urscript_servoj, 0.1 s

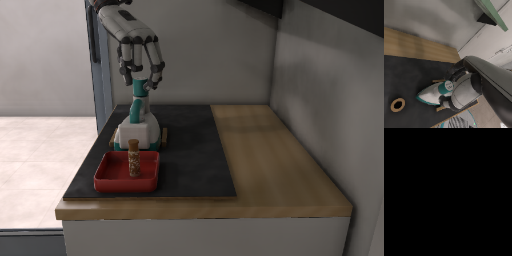R joints -9 36 77 -65 91 84, 710 -34 955, 0 0 -100, 1 -100 0, 55, tips 21 28 176, 34 105 178, 9 105 178, -14 58 91, -30 56 83. Torso joints 492. Base. Camera 84 -648 1157, 76 54 -36, 58 -81 1
servoj([-0.1555, 0.6326, 1.3485, -1.1280, 1.5821, 1.4660])
rq_move(151)
set_thumb([0.021, 0.028, 0.176])
set_index([0.034, 0.105, 0.178])
set_middle([0.009, 0.105, 0.178])
set_ring([-0.014, 0.058, 0.091])
set_little([-0.030, 0.056, 0.083])
set_torso([0.492])
set_base([0.000, 0.000, 0.0000])

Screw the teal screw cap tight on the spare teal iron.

servoj([-0.1436, 0.5080, 1.5449, -1.0912, 1.2700, 1.3957])
rq_move(152)
set_ring([-0.014, 0.058, 0.093])
set_little([-0.030, 0.056, 0.085])
set_base([0.000, 0.000, -0.0005])
